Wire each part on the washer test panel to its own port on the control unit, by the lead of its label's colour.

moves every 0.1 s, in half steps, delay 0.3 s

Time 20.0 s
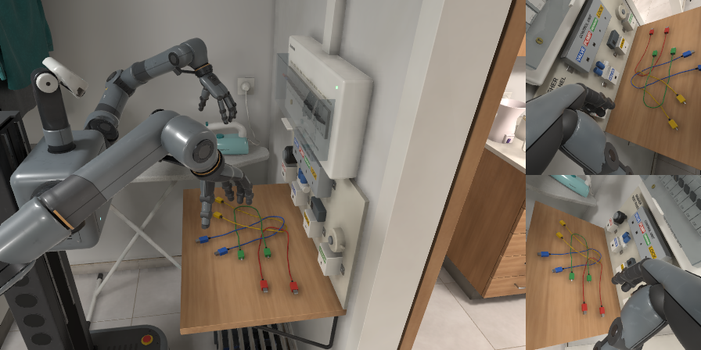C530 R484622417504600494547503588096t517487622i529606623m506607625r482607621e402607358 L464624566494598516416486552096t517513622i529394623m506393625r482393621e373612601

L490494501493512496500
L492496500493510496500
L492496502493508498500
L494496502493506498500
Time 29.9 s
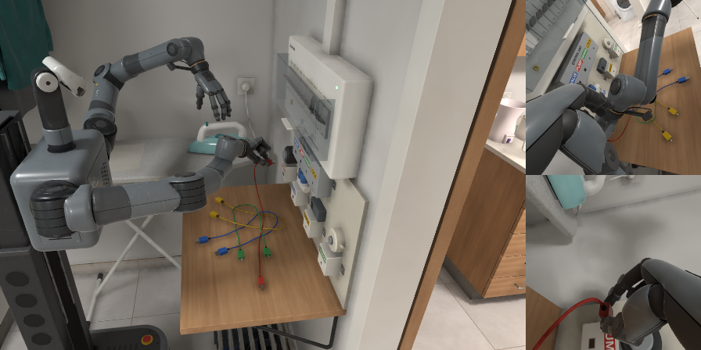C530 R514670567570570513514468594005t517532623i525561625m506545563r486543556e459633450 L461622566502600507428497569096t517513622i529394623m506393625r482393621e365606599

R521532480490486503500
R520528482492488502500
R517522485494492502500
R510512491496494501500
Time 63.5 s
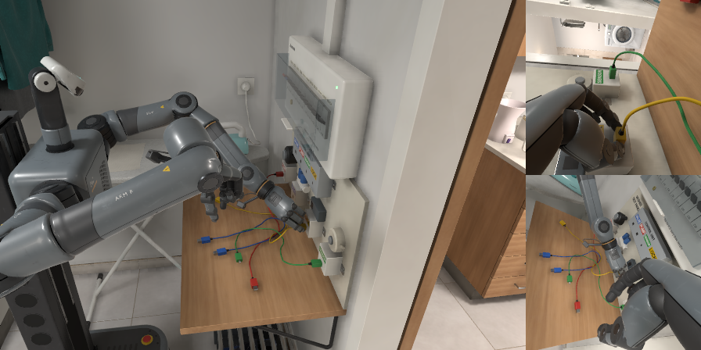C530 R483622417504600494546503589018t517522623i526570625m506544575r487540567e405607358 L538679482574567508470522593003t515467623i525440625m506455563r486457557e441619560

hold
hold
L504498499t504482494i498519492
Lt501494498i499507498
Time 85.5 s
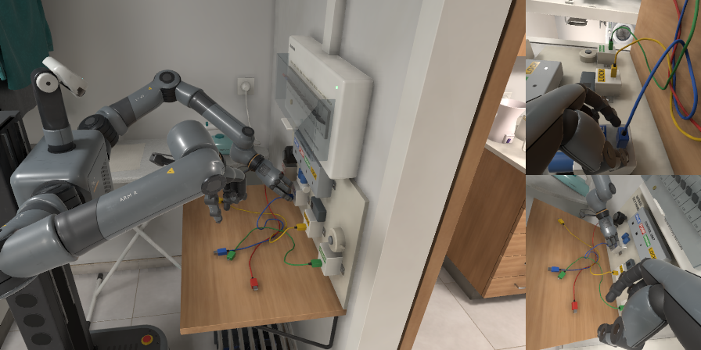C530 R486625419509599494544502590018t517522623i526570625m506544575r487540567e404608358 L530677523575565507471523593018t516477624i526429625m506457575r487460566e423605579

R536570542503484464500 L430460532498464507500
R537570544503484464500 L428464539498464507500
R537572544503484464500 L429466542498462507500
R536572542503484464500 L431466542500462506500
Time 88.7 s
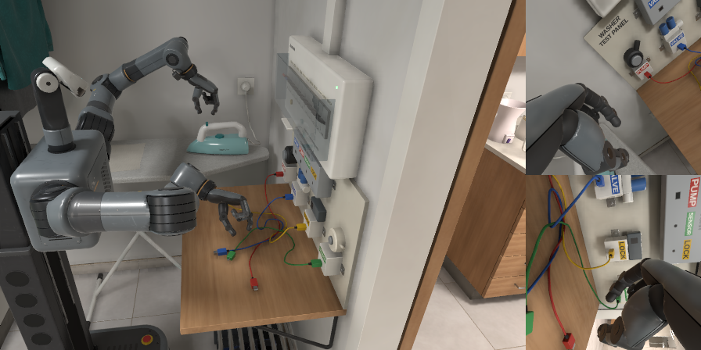C530 R492677470532569435595480525018t517522623i526570625m506544575r487540567e460616410 L456626580496600505402497482018t516477624i526429625m506457575r487460567e359617601

R490514515501536502500e491476571
R491518513501536502500e488484563
R494522508501538502500e487488559
R496526501501538502500e488492553
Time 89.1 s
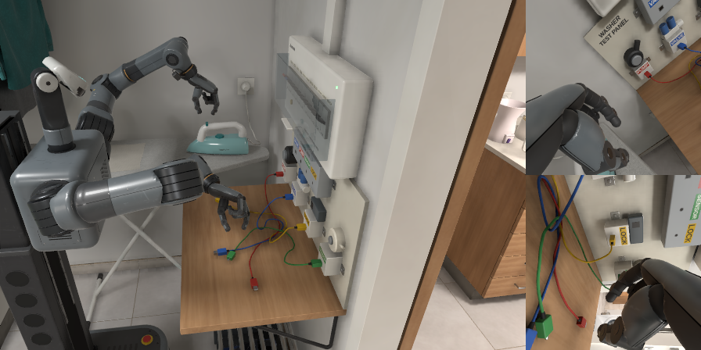C530 R488678475511569429598480496018t517522623i526570625m506544575r487540567e460610428 L456627581496600506402497482018t516477624i526429625m506457575r487460567e359616601

R499530496501536502500e487494549
R502532493501536502500e486498547
R502528493500534500500e488504541
R501522496500528500500e492508531 L500500500
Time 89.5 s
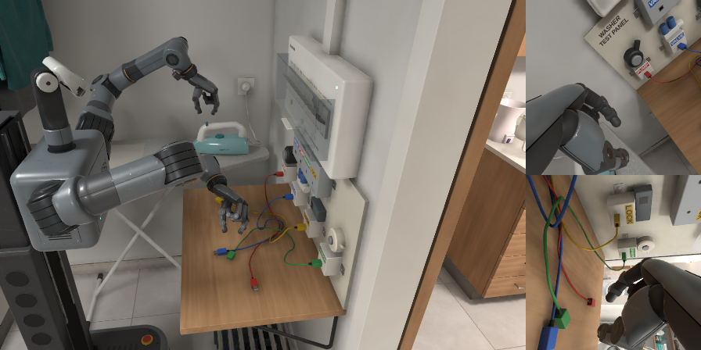C530 R486683477490569429593481468018t517522623i526570625m506544575r487540567e458607441 L456626581496600506402497482018t516477624i526429625m506457575r487460567e359616601

R499514498502516499500e496506516
hold
hold
hold
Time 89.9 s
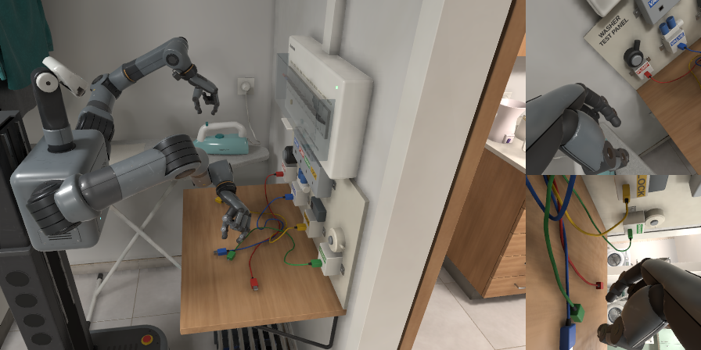C530 R485689476472569434582482446018t517522623i526570625m506544575r487540567e455608450 L456627581496600506402497482018t516477624i526429625m506457575r487460567e359616601

hold
R506520484504502499500e496490501
R509538471508502498500e498490499
R507542473508502498500e504502491
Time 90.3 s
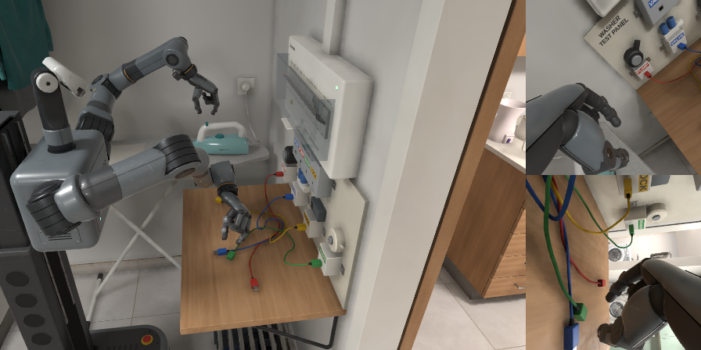C530 R485690476470570435581482444018t517522623i526570625m506544575r487540567e455608451 L456627581496600505402497482018t516477624i526429625m506457575r487460567e359616601

R503538482506500498500e507512494
R502530491
R499522498
R499516502
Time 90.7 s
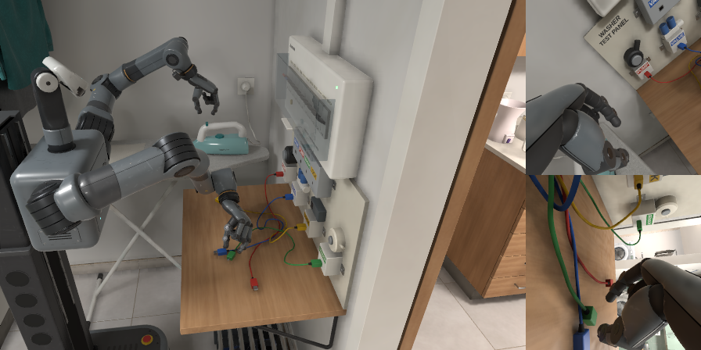C530 R486697472470573438580484442018t517522623i526570625m506544575r487540567e455608450 L456627581496600505402497482018t516477624i526429625m506457575r487460567e359616601

Rt504497501
hold
Rt503497501
Rt502501500i500498500
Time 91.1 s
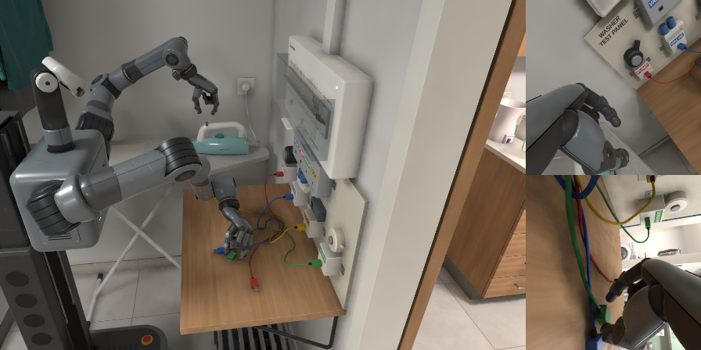C530 R487701470471574439580484442016t514525623i526570625m506544575r487540567e456610450 L455626581496600506402497482018t516477624i526429625m506457575r487460567e359616601

Rt501505500i499496500
hold
Ri500496500
Rt500503500i499496500
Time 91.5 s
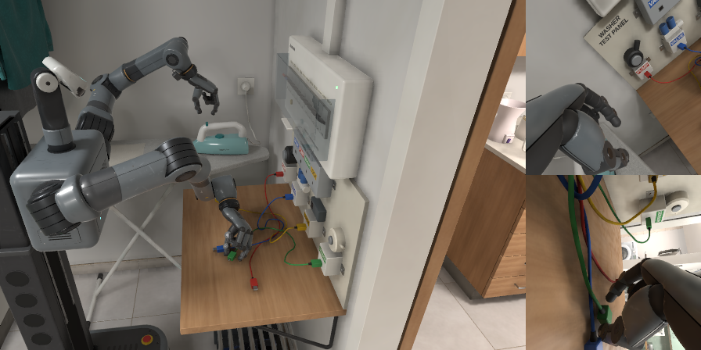C530 R487702471471574439580484442017t516523623i526570625m506544575r487540567e456610450 L455627581496600505402497482018t516477624i526429625m506457575r487460567e359616601

Rt501503500i500496500
Rt501504500i500496500
Rt500504500i499495500
Rt500499500i500499500
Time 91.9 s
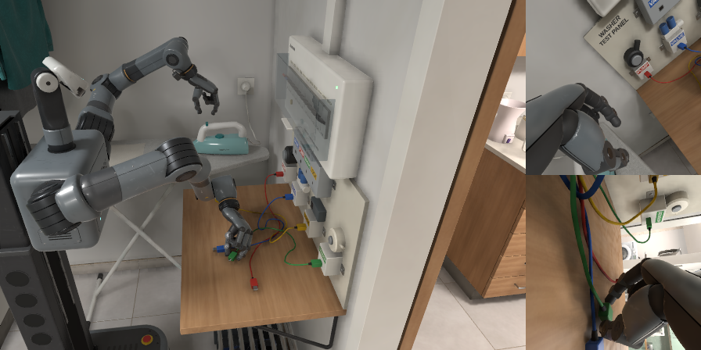C530 R487702471471574439580484442010t516528623i525565625m506544575r487540567e456610450 L456627581496600505402497482018t516477624i526429625m506457575r487460567e359616601

Rt501508498i499491497m500500499r500500499
Rt502518494i498483493m500500497r500500497
Rt502515496i499487495
R501496502t502512497i499490497m500500497r500500497
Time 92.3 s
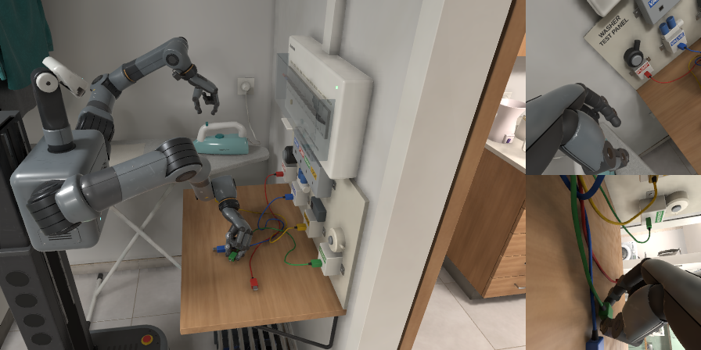C530 R487702471471574439580484442006t516530624i525562625m506544575r487540567e456610450 L456627581496600505402497482018t516477624i526429625m506457575r487460567e359616601

R504480515m500500497r500500497
R506460528500496500500m500500497r500500497
R499446525501482498500t503510497i499489496m500500497r500500497
R491440513501470496500
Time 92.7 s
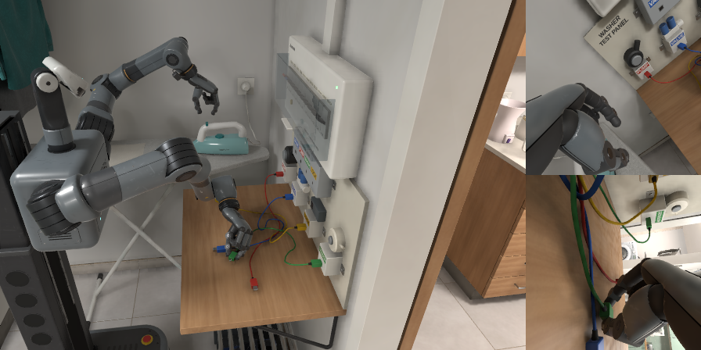C530 R487701471471574439580484442004t515532623i525560625m506544572r487540564e456610450 L456627581496600505402497482018t516477624i526429625m506457575r487460567e359616601

R485436506501464496500t504510497m500500497r500500497
R485436504501462498500
R485438504499462498500e471434471
R487438504499462498500t503514496i499487495m500500497r500501499
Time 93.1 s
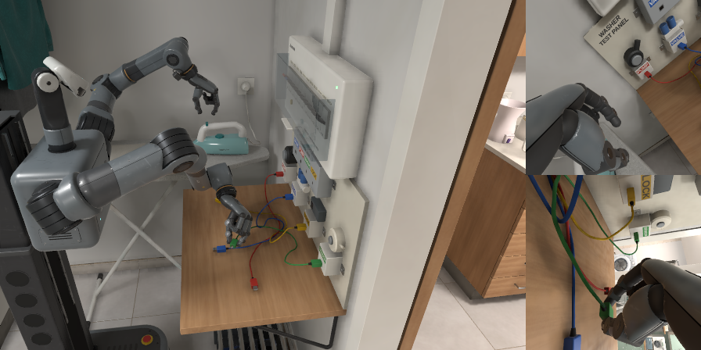C530 R487691476480574436586483453004t515532623i525561625m506544568r487540560e453603449 L456627581495600505402497482018t516477624i526429625m506457575r487460567e359616601

R487438506501462496500t502511497i499489496r500501499
R489440505501462496500t503512497i499488496m500501498r500501499
R493442506501462498500t503511497i499489496m500501499r500501499
R500444506501464498500t503512497i499488496r500501499
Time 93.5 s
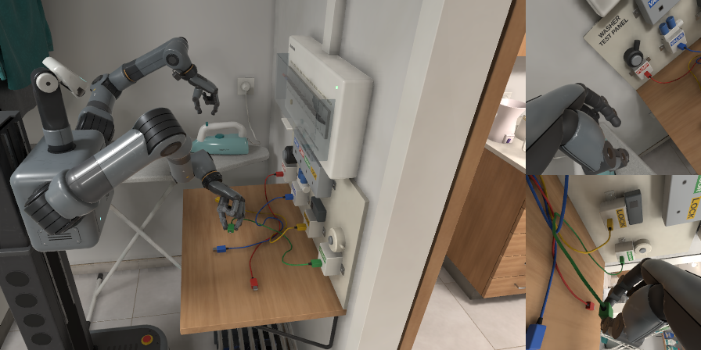C530 R484677476501575434596481480004t516531623i525560625m506544566r487541558e447588443 L456627581495600505402497482018t516477624i526429625m506457575r487460567e359616601

R504446507499464498500t504515495i499485494r500501499
R509448510499462496500t503513496i499487495e474470449
R515452510501462496500t504515496i499485495e475476447
R520454511501462498500t504517495i499483493e480486441
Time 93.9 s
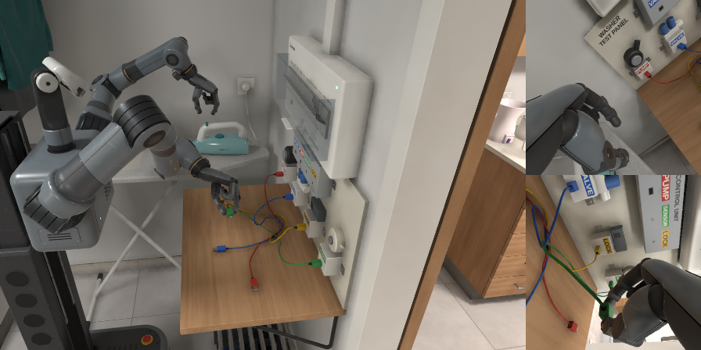C530 R484664478522575438597478508005t516531623i525560625m506545564r487542557e442579432 L456627581496600505402497482018t516477624i526429625m506457575r487460567e359616601

R524456512501462498500t504520494i498480492e484494440
R528460513501462498500t504522492i498478490
R535462515501462498500t505524491i498476489
R540464518501462496500
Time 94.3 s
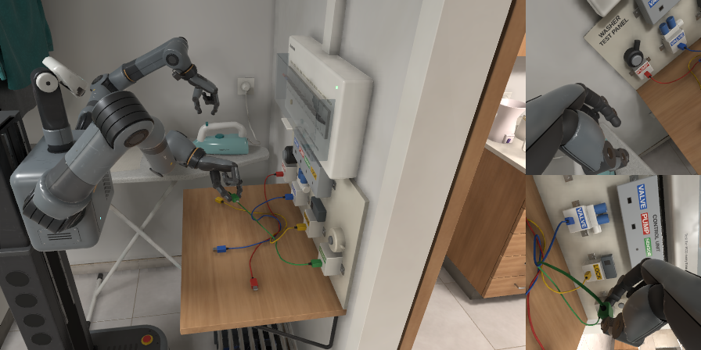C530 R487653481541575447590476536004t516532623i525560625m506545564r486543556e437574420 L455627581496600505402497482018t516477624i526429625m506457575r487460567e359616601

R543464519501462496500
R545466519501462498500e497516453
R548468518503462497500e498518457
R548468518503462497500
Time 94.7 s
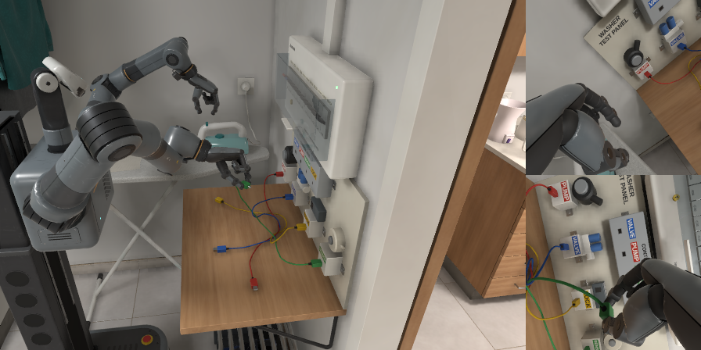C530 R495644485556573462575473560003t515533623i525560625m506545564r486543556e435575407 L456627581496600505402497482018t516477624i526429625m506457575r487460567e359616601

R548468518501462498500
R548468518501462498500
R548470518503462497500
R550474517503462497500
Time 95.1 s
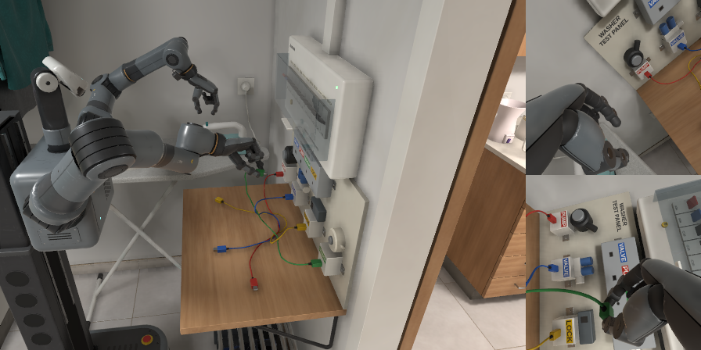C530 R506637490566572481554471579003t515533623i525560625m506545564r486543556e435579398 L456627581496600505402497482018t516477624i526429625m506457575r487460567e359616601

R554486514501464498500
R550498509501468498500
R530504504502482499500
R510502499t508523491i498476488
